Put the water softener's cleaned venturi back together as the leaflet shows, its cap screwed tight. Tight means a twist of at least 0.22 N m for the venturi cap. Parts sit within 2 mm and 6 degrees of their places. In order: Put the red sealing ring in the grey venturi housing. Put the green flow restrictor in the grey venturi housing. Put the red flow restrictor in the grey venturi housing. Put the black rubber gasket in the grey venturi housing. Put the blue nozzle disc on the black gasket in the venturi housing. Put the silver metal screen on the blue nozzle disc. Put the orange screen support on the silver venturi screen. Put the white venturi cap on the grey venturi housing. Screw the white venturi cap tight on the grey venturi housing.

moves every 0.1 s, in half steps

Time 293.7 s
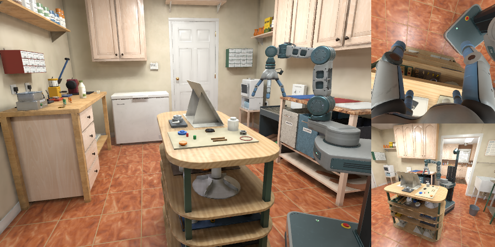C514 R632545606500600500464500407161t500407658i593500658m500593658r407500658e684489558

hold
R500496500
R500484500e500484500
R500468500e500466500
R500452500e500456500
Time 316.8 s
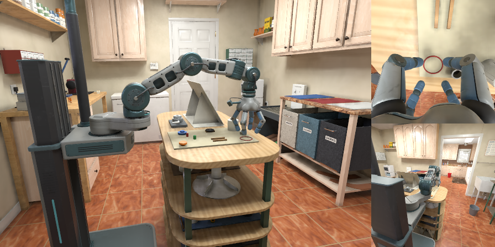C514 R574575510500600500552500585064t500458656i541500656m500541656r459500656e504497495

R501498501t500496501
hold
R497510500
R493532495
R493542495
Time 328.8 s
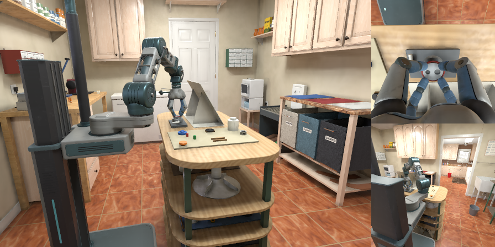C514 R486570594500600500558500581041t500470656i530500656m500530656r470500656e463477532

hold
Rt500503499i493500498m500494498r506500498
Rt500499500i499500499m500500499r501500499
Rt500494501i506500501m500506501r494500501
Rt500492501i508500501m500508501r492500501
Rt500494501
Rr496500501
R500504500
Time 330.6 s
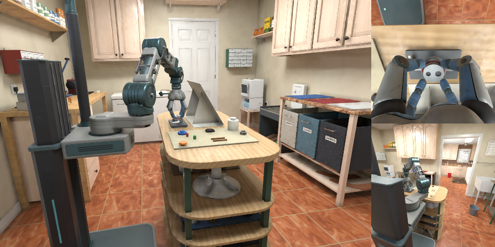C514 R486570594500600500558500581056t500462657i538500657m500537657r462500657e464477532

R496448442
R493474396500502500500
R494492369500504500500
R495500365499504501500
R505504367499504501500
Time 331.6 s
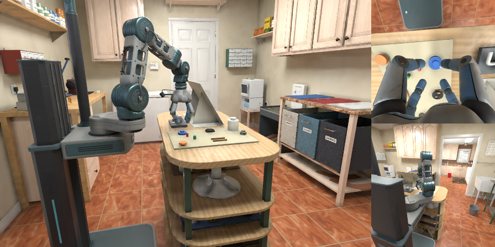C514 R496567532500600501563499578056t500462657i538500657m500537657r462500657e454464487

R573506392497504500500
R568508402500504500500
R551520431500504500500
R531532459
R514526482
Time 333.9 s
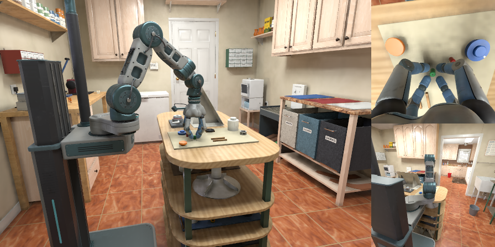C514 R510581513500600500565500576028t500476657i524500657m500523657r479500656e464469483

Rt500503501i497500501m500497501
Rt500504500i496500500m500495500r504500500
Rt500505500i495500500m500495500r504500500
Rt500505500i495500500m500495500r504500500
Rt500505500i495500500m500495500r504500500
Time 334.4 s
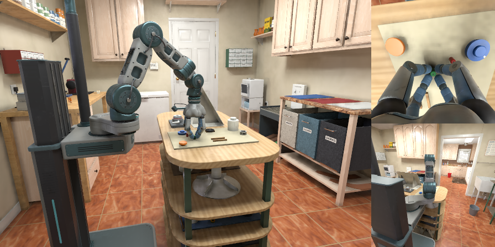C514 R510581513500600500565500576016t500483658i518500658m500517658r484500657e464469483

Rt500505500i495500500m500495500r504500500
Rt500501500i499500500m500495500r499500500
Rt500503498i495500497m500496497r504500498
Rt500506496i491500495m500491495r509500495
Rt500509495i487500493m500488493r513500493
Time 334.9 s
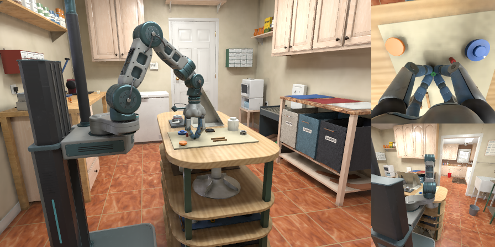C514 R510581513500600500565500576011t500485657i516500657m500515657r486500657e464469483

R500496500t500508496r512500494
R500488500
R500474500
R500460500
R500454500
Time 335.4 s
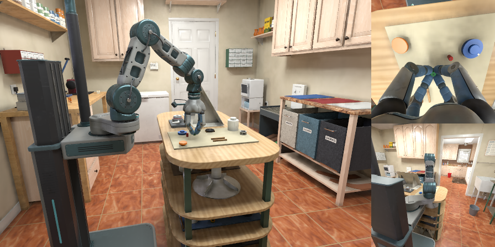C514 R510575513500600500565500576010t500485657i515500657m500514657r486500657e461468482

R500458500
R500472500
R500488500
R500498500
hold
hold
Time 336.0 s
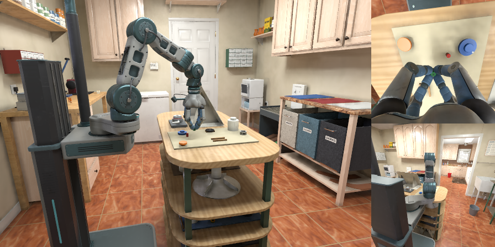C514 R510570513500600500565500576010t500485657i515500657m500514657r486500657e458466480

R488484519
R472472541500498500500
R450474571
R433486594500496500500
R428492609
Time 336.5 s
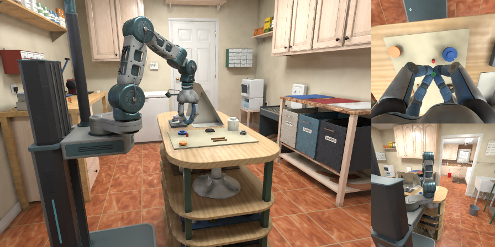C514 R500565527500600500564500577010t500485657i515500657m500514657r486500657e455465483

R431494615500496500500
R439494618499496501500
R450494625499496501500
R465494630501496501500
R478494632501496501500e522524591
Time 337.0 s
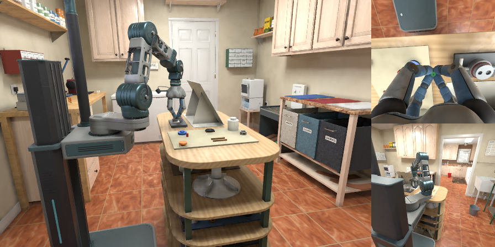C514 R486564558500600499561501579010t500485657i515500657m500514657r486500657e457466501

R492492633503496500500
R499494632501496499500
R505494626501496499500
R506500609501496499500
R504514574
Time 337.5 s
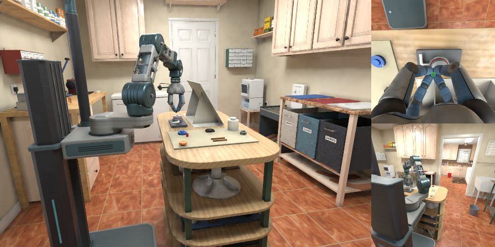C514 R485562591500600499558501581010t500485657i515500657m500514657r486500657e462474527

R503528540
R503524516
R501512504
hold
hold
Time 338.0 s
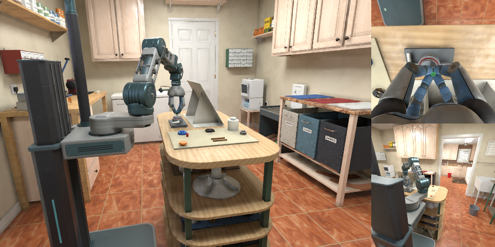C514 R485567597500600500558500581010t500485657i515500657m500514657r486500657e463477533

hold
R501506499
R500512500
R500514500
R500512500
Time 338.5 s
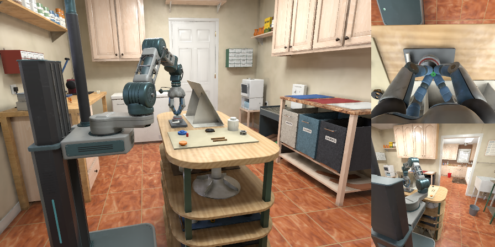C514 R486569597500600500558500581010t500485657i515500657m500514657r486500657e463477533

R499508499
hold
R500500500
hold
hold
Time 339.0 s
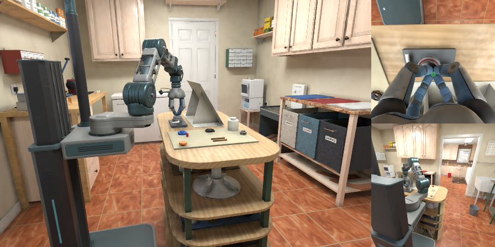C514 R486570597500600500558500581012t500485657i516500657m500515657r485500657e463478534

Rt500503498i494500497m500494497r505500497
Rt500501500i499500500m500501500r499500500
Rt500498500i502500500m500502500r498500500
Rt500496500i504500500m500504500r496500500
Rt500491500i509500500m500509500r491500500
hold
Ri505500500m500505500
Rt500499500i501500500
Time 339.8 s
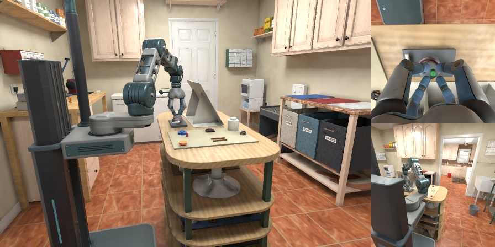C514 R485570597500600500558500581030t500476657i525500658m500524658r476500657e463478534

R500484500
R500456500
R498450464500498500500
R494474403500496500500
R494496361500496500500
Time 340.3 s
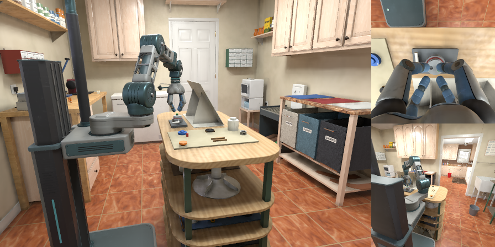C514 R485562589501600500557500582030t500476657i524500658m500524658r476500657e461473524

R496506354500496503500
R504512363499494501500
R517512365
R531510366499496501500
R543512371499496501500
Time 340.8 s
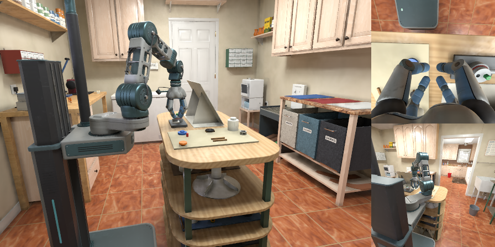C514 R488565552501600501554499584030t500476657i524500658m500524658r476500657e456465496

R551512380499496501500
R555510384499496501500
R547518405
R532532437497498500500e508508482
R515534468e510510496
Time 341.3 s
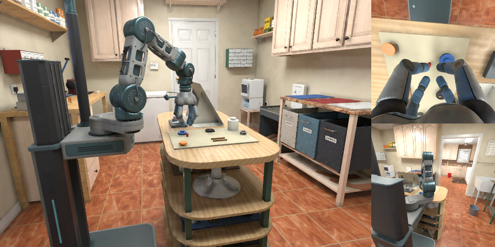C514 R500570526500600500551500586030t500476657i524500657m500524658r476500657e456465484

R505520488e506506500
R501506499
hold
hold
R500500500
hold
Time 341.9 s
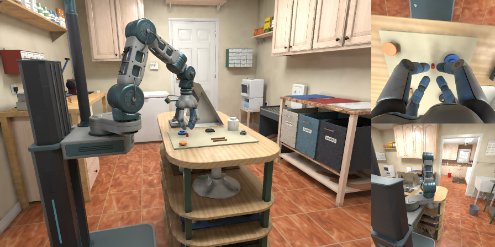C514 R501572524500600500551500586030t500476657i524500657m500524658r476500657e457466484

R500504500
R500524500
R501544499
R501544499
R500530500
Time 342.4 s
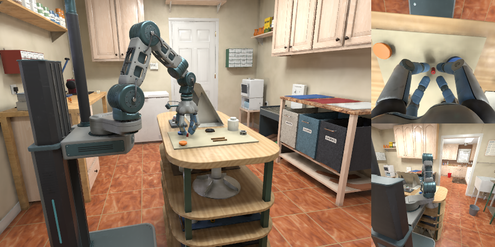C514 R501580524500600499551501586030t500476657i524500657m500524658r476500657e460468487

R497514500
hold
R500500500
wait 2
Rt500505500i495500500m500495500r504500500
hold
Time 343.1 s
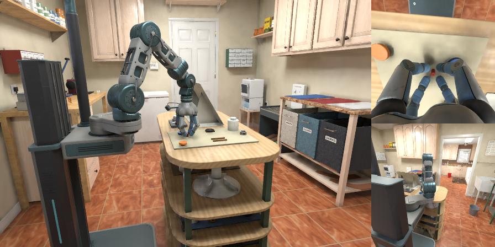C514 R501581524500600500551500586025t500478657i522500658m500522658r477500657e461468488

Rt500505500i495500500m500495500r504500500
Rt500505500i495500500m500495500r504500500
Rt500505500i495500500m500495500r504500500
Rt500505500i495500500m500495500r504500500
Rt500505500i495500500m500495500r504500500
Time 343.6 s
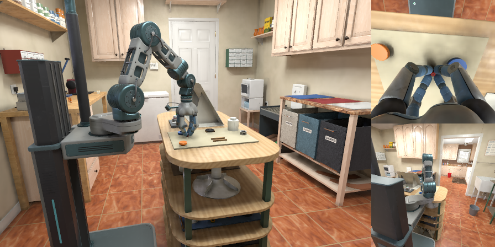C514 R501581524500600500551500586010t500486658i515500658m500515658r483500657e461468488

Rt500505500i495500500m500495500r504500500
Rt500500499i497500500m500500499r504500501
Rt500499499i500500499m500500499r502500500
R500496500t500505498i494500497m500492497r504500498
R500490500t500509497i489500495m500488495r508500495
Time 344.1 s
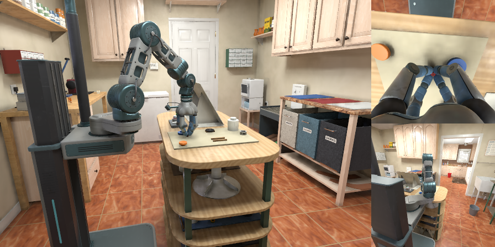C514 R501581524500600499551500586008t500487658i513500658m500514658r486500658e460468488

R500476500
R500460500i490500495
R500454500
R500458500m500489494r508500495
R500470500t500508496i489500494m500487494r510500495
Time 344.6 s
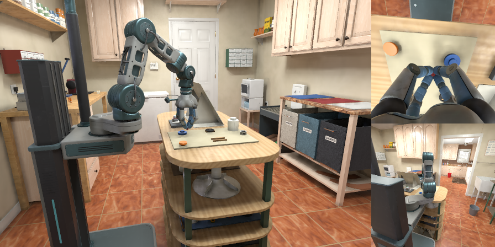C514 R501571524500600500551500586007t500488658i512500658m500514658r486500657e456466484

Ri488500493m500487493
hold
Rr511500494
Rm500486493
R500496503t500509495i487500493
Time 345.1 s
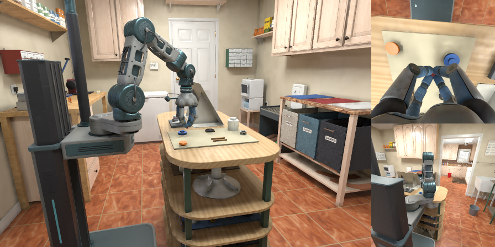C514 R501570524500600499551500586007t500488658i512500658m500513658r486500657e456466484

R493484519
R482470543
R464472577500502500500
R451482605500504500500
R445488619500506500500
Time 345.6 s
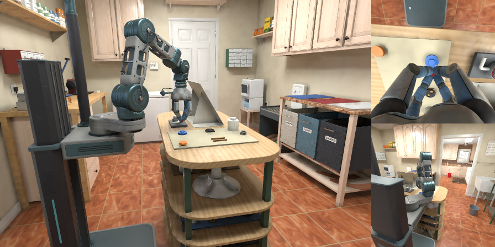C514 R494565538500600500552500585007t500488657i512500658m500513658r486500657e455465489

R446488623
R454486623501504501500
R466488627501506501500
R487488630e520526592
R504490628501504499500
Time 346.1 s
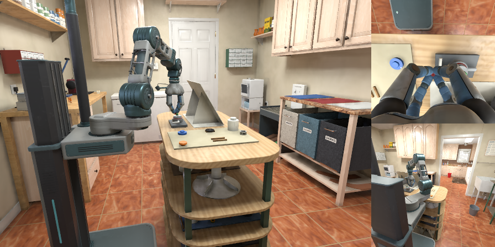C514 R484561575500600499556501583007t500488657i512500658m500513658r486500657e459468510

R512498610501504499500
R513508587
R511522552
R506534522
R501528504
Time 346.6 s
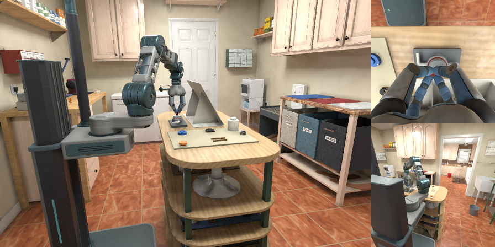C514 R486566591500600499558500582007t500488657i512500658m500513658r486500657e463475528

R500514500
hold
hold
hold
R500506500500502500500
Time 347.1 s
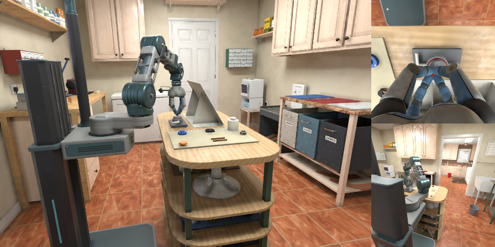C514 R486567591500600500558500582007t500488657i512500658m500513658r486500657e463475528

R500512500
R500516500
R500512500
R501508499
hold
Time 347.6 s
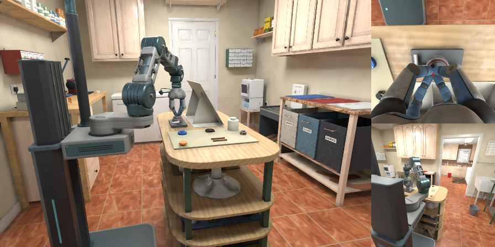C514 R486570591500600500558500581007t500488657i512500658m500513658r486500657e463476529

hold
Rt500506497i490500495m500489495r509500496
Rt500502499i497500498m500496498r503500498
Rt500499500i501500500m500501500r499500500
Rt500497500i503500500m500503500r497500500
Rt500495500i505500500m500505500r495500500
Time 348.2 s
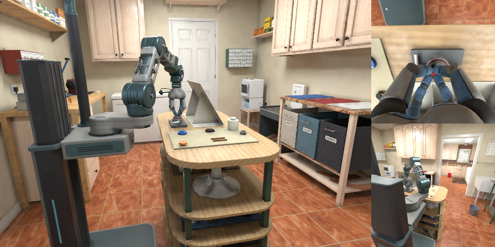C514 R486570591500600500558500581010t500486658i514500658m500515658r484500657e463476529

Rt500483499i517500499m500518499r483500500
R499500501t500477499i528500498m500528498r478500500
Rt500483500i528500498m500528498r484500500
Ri512500500m500512500
Ri500500501m500500501
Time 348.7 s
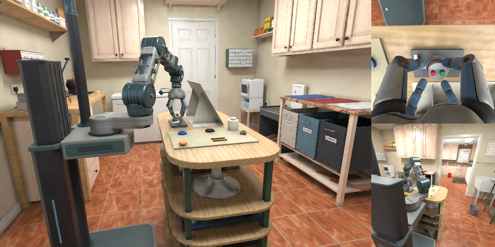C514 R486570591500600500558500581061t500463657i543500656m500543656r464500657e463476529

Ri495500501m500495501
hold
R500494500
R501470499m500499500
R501450489
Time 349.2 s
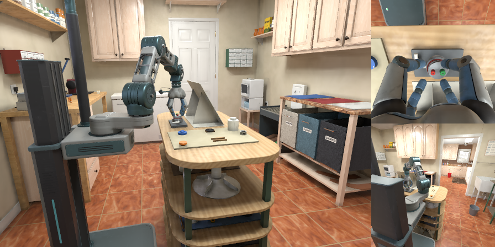C514 R486567591500600500558500581057t500462658i538500657m500538657r463500657e463475528

R505460437
R510486382
R513502355
R511508359
R516512368
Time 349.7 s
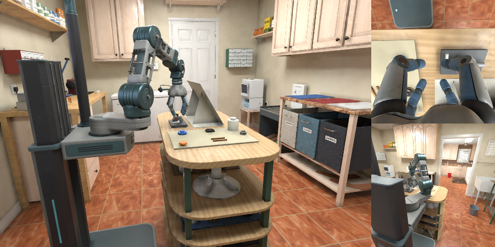C514 R489563564501600501558499581057t500462658i538500657m500538657r463500657e459468505

R530512371
R562512395
R594512425499500501500
R618512467e556526512
R629510501
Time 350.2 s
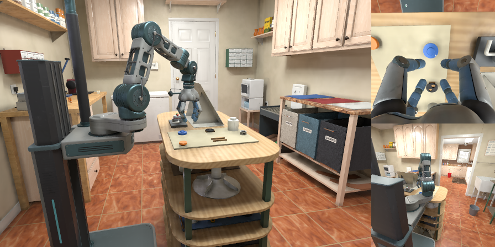C514 R507566541500600500558500582057t500462658i538500657m500538657r463500657e463468494

R625510517
R612514524
R578528519
R543538512
R517530507
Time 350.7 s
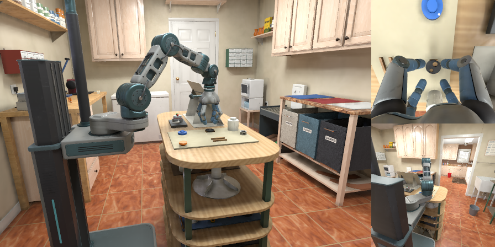C514 R531572544499600500558501582057t500462658i538500657m500538657r463500657e479477504

R504514504
hold
hold
hold
R500524500
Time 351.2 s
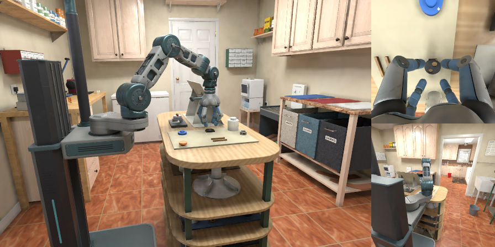C514 R532574545500600500558500581057t500462658i538500657m500538657r463500657e480478505

R500546497
R500546497
R499530499
R497514500
hold
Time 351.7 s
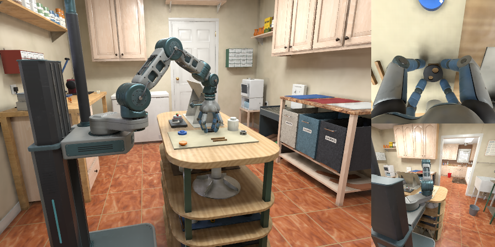C514 R532583544500600500558500581057t500462658i538500657m500538657r463500657e482481506

hold
hold
Rt500512500i489500500m500489500r512500500
hold
Rt500508500i489500500m500489500r510500500
Rt500501498i497500498m500496498r503500498
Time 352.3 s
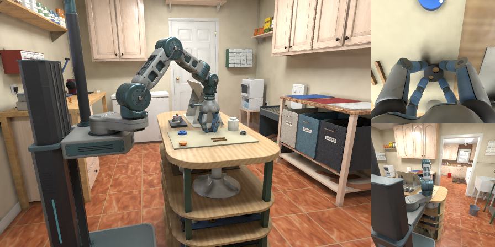C514 R532583544500600500558500581045t500469659i532500658m500533658r469500659e482481506

Rt500505496i492500495m500492495r508500495
Rt500508496i488500494m500488494r512500494
R500496500t500507497i489500495
R500488500m500489496r511500496
R500476500
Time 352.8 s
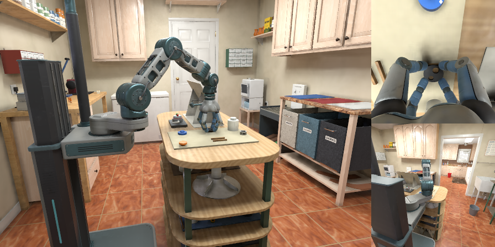C514 R531582544500600500558500581044t500470657i532500657m500532657r469500657e482480506

R501460499
R500454500
R501458501
R501470501
R500486500
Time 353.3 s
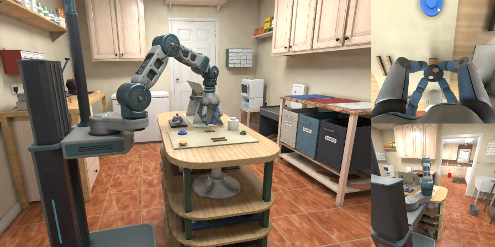C514 R532572544500600500558500581044t500470657i532500657m500532657r469500657e479477504

hold
hold
hold
R478484496500506500500
R451470493500516500500
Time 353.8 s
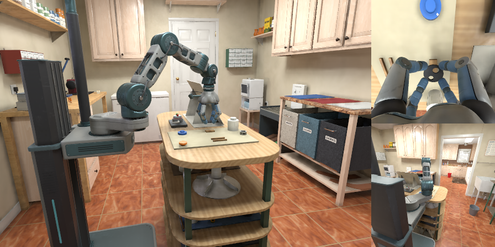C514 R529570544500600500561500580044t500470657i532500657m500532657r469500657e478476504

R413472486500528500500
R383486483500536500500
R369490491500544500500e422468454
R368490508500548503500
R385488546500552503500
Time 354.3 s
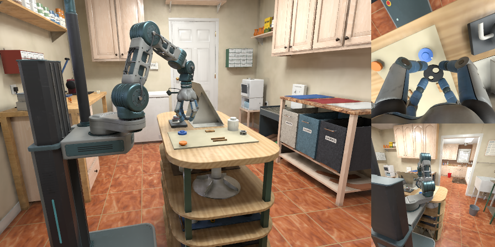C514 R498565543501600500585499552044t500470657i532500657m500532657r469500657e460467493

R411488587500556503500
R443490617500552503500
R469490631500546503500
R485490637500544500500
R489490635500542500500
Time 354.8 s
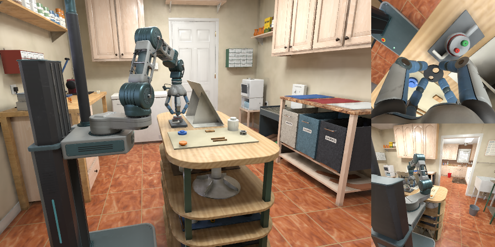C514 R487563575500600499599500510044t500470657i532500657m500532657r469500657e460469511

R490494621501538499500
R492500603501534499500
R496518568503522500500
R498532537503510500500
R501526510
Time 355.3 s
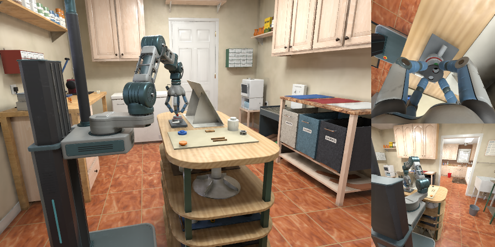C514 R485566594500600499599500489044t500470657i532500657m500532657r469500657e463475531

R501512501
hold
hold
hold
R499506499
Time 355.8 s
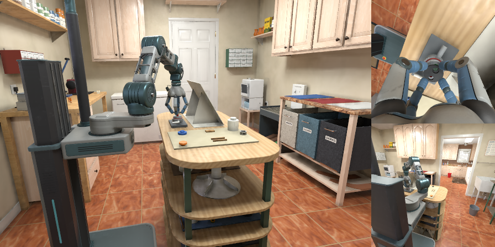C514 R486567594500600500599500489044t500470657i532500657m500532657r469500657e463475531

R499512499
R500512500
R501510501
R500512500t500505499i490501497m500488496
R500512500
